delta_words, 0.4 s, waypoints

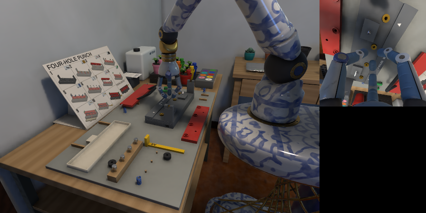R 33 345 802, 1 100 -1, -83 1 56, 23, tips 0 -20 147, 17 10 147, -17 10 147. Base. Camera 453, -1 45 89, 100 3 0

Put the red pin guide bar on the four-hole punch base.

R right 1 up 1 near 2 tipaway 0 open 1t500500500i501500500m500500500 B458533502
